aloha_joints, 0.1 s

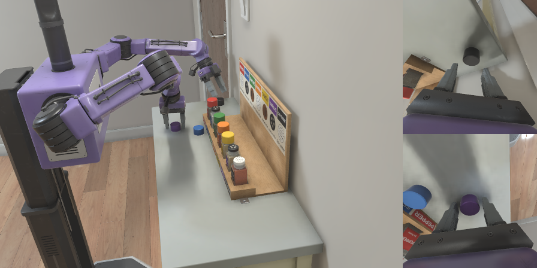R joints 111 -15 66 85 -49 -63 26, 365 200 22, 3 19 -98, -99 16 0, 54. L joints 91 74 83 86 -49 -71 -24, 579 397 60, 34 -39 -86, 75 66 0, 54. Torso joints 763. Base. Camera 340 -1089 660, 9 88 -47, 99 -13 -7
[1.596, 1.297, 1.443, 1.508, -0.854, -1.235, -0.421, 0.57, 1.936, -0.258, 1.148, 1.480, -0.862, -1.094, 0.459, 0.57, 0.763, 0.000, 0.000, 0.000]

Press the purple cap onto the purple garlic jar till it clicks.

[1.596, 1.298, 1.443, 1.508, -0.854, -1.235, -0.420, 0.57, 1.938, -0.257, 1.149, 1.481, -0.860, -1.096, 0.459, 0.03, 0.762, 0.000, 0.000, 0.000]
